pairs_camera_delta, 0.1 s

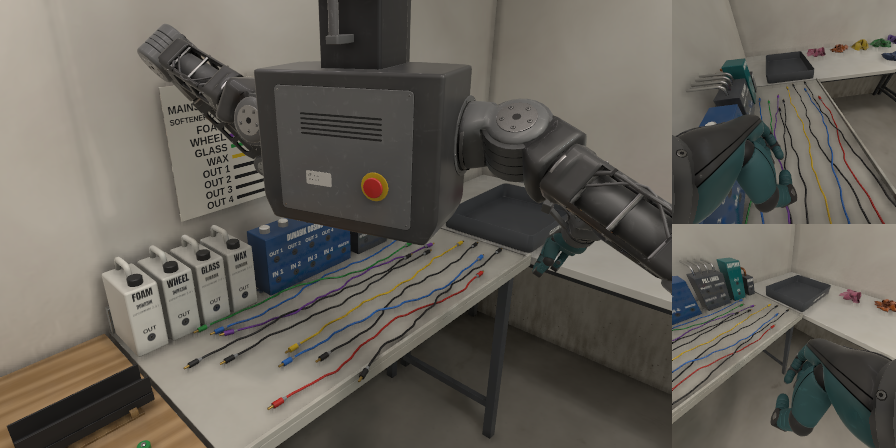R 445 112 1103, -43 82 37, 42 -18 89, 9, tips 18 30 106, 18 63 107, 6 44 74, -10 40 66. L -46 -3 1373, 27 96 -1, -58 16 -80, 9, tips 17 -30 106, 18 -64 107, 6 -43 74, -10 -40 66. Base. Camera 789, -3 -92 -39

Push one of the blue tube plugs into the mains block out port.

R: position x=+0 y=+0 z=+0 grip=+1 thumb thumb_x=+0 thumb_y=-1 thumb_z=+0 index index_x=+0 index_y=+2 index_z=+0 middle middle_x=+0 middle_y=+0 middle_z=+0 ring ring_x=+0 ring_y=+0 ring_z=+0 | L: position x=+0 y=+0 z=+0 rotation rx=-0.1 ry=+0.0 rz=+0.1 grip=+2 thumb thumb_x=+0 thumb_y=+1 thumb_z=+0 index index_x=-1 index_y=-2 index_z=+1 middle middle_x=+0 middle_y=+0 middle_z=+1 ring ring_x=+0 ring_y=+0 ring_z=+0 | base forward=+43 left=-13 turn_left=+4.6
